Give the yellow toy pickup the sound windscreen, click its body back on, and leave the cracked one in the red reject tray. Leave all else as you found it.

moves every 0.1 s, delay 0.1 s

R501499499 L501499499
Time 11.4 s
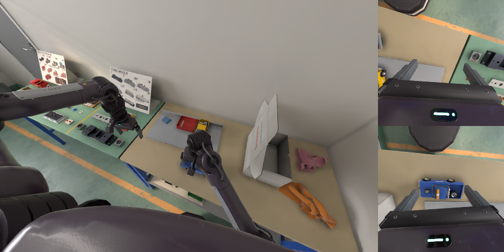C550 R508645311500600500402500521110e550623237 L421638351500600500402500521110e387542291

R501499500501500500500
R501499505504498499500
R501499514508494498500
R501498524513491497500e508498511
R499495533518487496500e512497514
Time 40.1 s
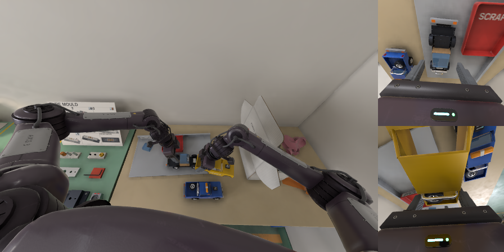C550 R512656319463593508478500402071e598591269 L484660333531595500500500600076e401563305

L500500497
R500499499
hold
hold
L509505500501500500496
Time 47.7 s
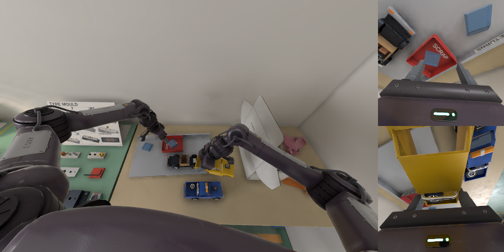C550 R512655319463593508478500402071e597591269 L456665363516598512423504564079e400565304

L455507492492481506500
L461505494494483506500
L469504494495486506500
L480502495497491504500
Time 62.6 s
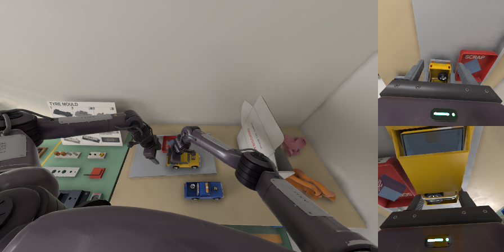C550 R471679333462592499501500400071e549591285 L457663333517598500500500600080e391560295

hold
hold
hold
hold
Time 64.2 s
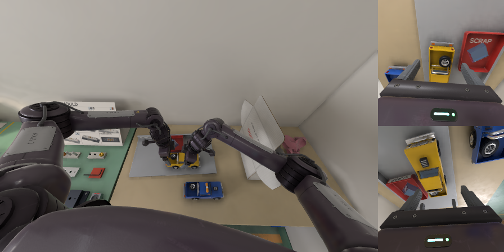C550 R495657325463593505487500401093e579590281 L476662333509600500500500600098e404563307

R538494485499506500500 L539497499501500506500
R528496488500505499500 L528497498501500504500
R518496493500503499500 L518497498500500502500
R509498496 L509499499500500501500
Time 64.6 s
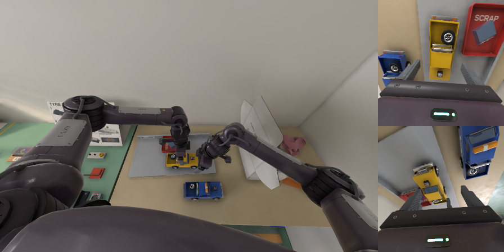C550 R510655320464593508478500402093e594591272 L491661333501600501500499600098e422564316

hold
hold
hold
hold
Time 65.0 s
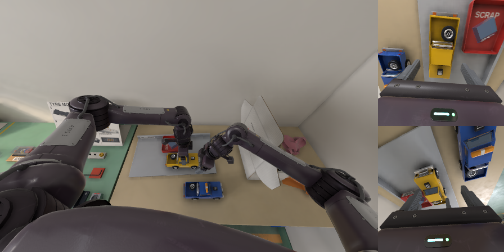C550 R512655319464593508478500402093e597590270 L493661333500600500500500600098e426565317

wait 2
R499500499
L499499500
hold
L500499499
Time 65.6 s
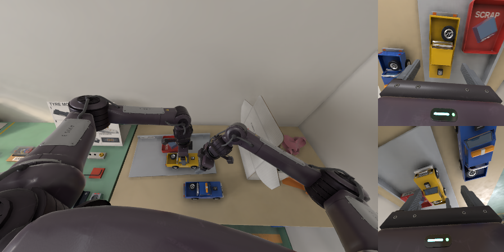C550 R512655319464593508478500402093e596590271 L493661333500600500500500600098e426564317

hold
L500501499500500500496
L499506499
L498514499
L498522498499500501500
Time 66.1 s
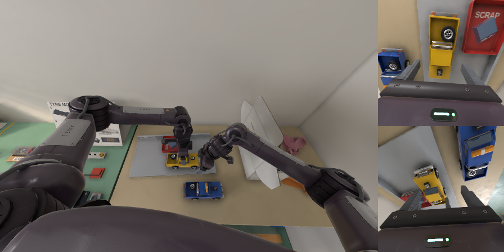C550 R512655319464593508478500402093e596590271 L492662333500600500499500600098e426565317

L499527499
L500528499
L500526499
L500519498
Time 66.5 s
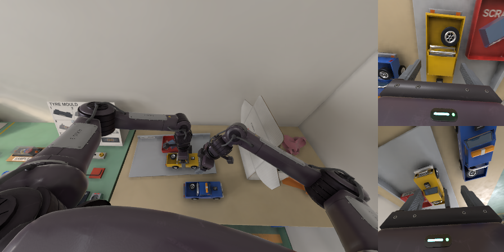C550 R512655319464593508478500402093e596590271 L492675333499600499499501600094e429572316

L499511498
L500504499
L500501499
hold
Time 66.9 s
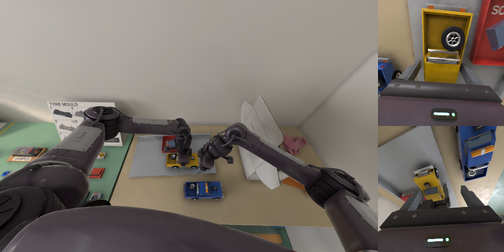C550 R512655319464593508478500402093e596590271 L492679333500600499500501600094e430574316

L500499499501499500460
L500499499501499500460
L500499499500500500460
hold
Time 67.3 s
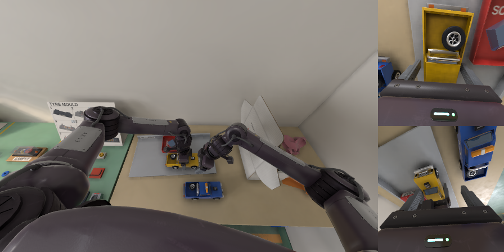C550 R512655319464593508478500402093e596590271 L492680333500600500499500600094e430574316

L500499499500500500460
L500499499500500500460
L500499499500500500490
L500499499500500500490
L500499499500500500490
hold
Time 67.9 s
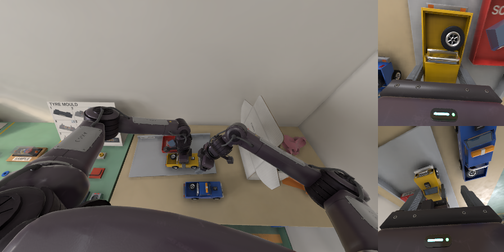C550 R512655319464593508478500402093e596590271 L492679333500600500499500600071e430574316

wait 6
L499501499
L499503499
L499505499e505500501
L499507499
L499509499
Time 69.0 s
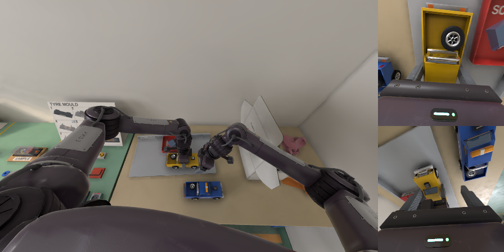C550 R512655320464593508478500402093e596591271 L492680334500600500499500600071e430574316

L499511499
hold
hold
L497506499
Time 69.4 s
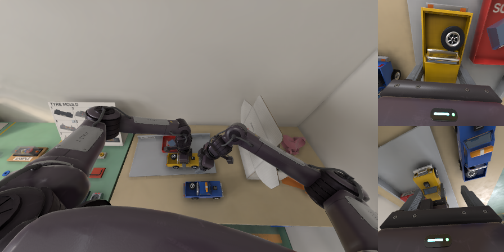C550 R512656320464593508478500402093e596591272 L493680334500600500499500600071e431574317

L497502499
L497498499
L498495499
L500494498
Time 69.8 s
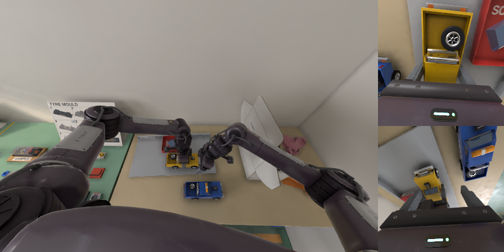C550 R512655319464593508478500402093e596590270 L492679333500600499499501600071e430573316

hold
hold
L500499499
hold
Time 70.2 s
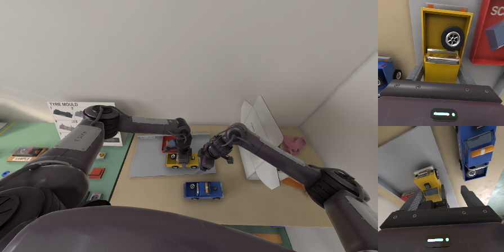C550 R512655319464593508478500402093e596590271 L492679333500600500499500600071e430573316

L500499499
L500497499
L500491499
L500485499
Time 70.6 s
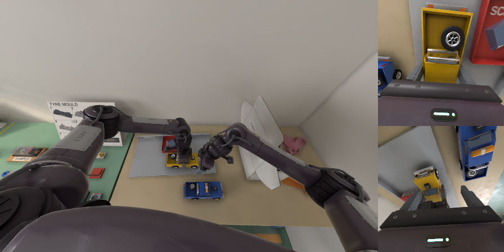C550 R512655319464593508478500402093e596590270 L492678333500600499499500600071e430573316

L500476499
L501470500500502500500
L503475503500509500500
L505484507500517500500
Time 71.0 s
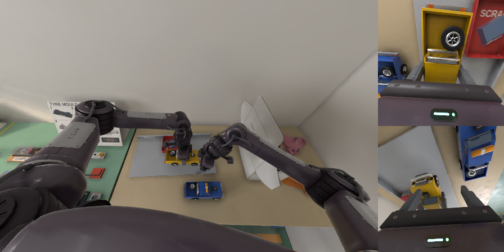C550 R512655319464593508478500402093e596591271 L492668333500600500502500600071e427569317

L508492511500526500500e514489506
L510497514500533500500e518490506
L511498515500537500500e519491505
L511498516501538500500e521491505
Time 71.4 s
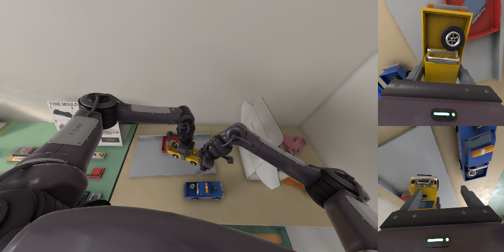C550 R512655319464593508478500402093e596590271 L496665339500600499544501590071e432564319

L510499516501538500500e521492504
L510499515501537500500e523492504
L511498515500537500500
L511499515500536500500
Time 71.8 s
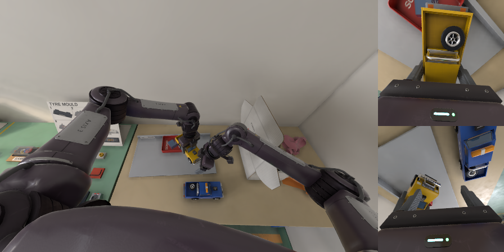C550 R512655319464593508478500402093e596590270 L500665346499600500586501551071e440559321

L509501513501532500500
L506505510501526500500
L503515506500516500500
L502524502500508499500
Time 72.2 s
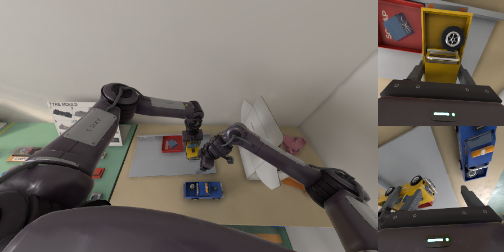C550 R512655319464593508478500402093e596590271 L504668353499600500600501508071e450559321

L500525499
L499519499
L500514499
L500510498500500500513
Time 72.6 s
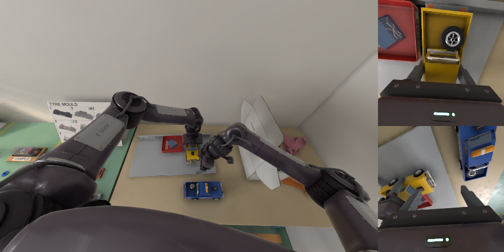C550 R512655319464593508478500402093e596590270 L504677352500600500600500505071e452564320

L499505499
hold
hold
hold
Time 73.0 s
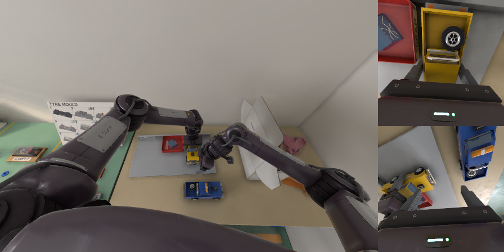C550 R512655319464593508478500402093e596590271 L504680353500600500600500505084e453566319

hold
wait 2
L500491498
L500481498
L499467499
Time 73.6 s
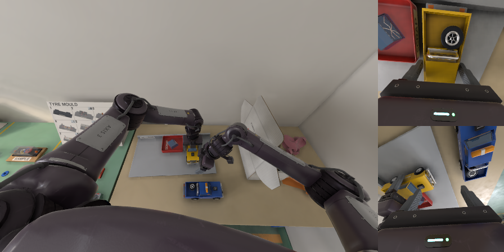C550 R512655319464593508478500402093e596590270 L505676352500600500600500505084e452563320

L499457499e491472504
L500457499
L500464498
L499475498
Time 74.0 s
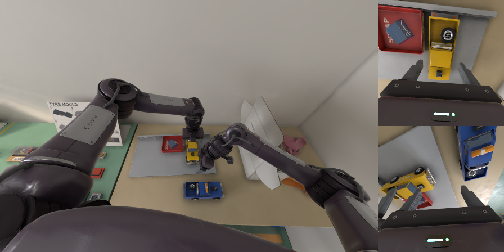C550 R512655319464593508478500402093e596590271 L505658353500600501600500505084e447552321

L499485499
L500493499
hold
hold
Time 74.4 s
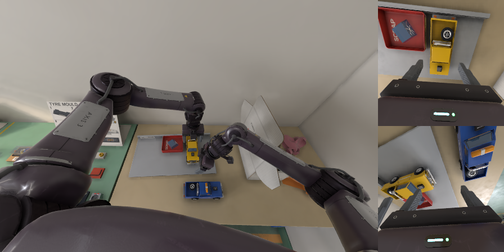C550 R512655319464593508478500402093e596590270 L505655352500600500600500505084e446550321

L499499499
hold
hold
hold
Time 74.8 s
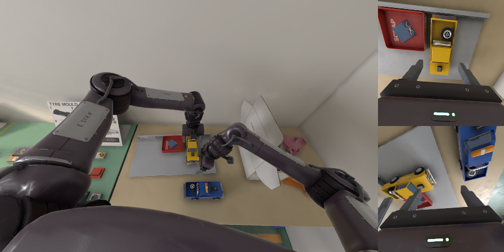C550 R512655319464593508478500402093e596590271 L505654352500600500600500505084e446550321

hold
hold
hold
hold
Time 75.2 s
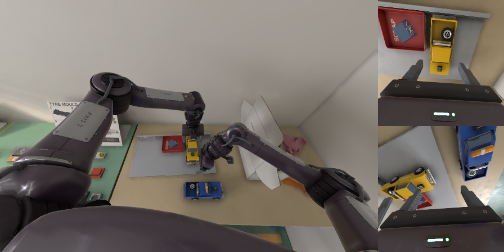C550 R512655319464593508478500402093e596590271 L505654353500600500600500505084e446550321

done
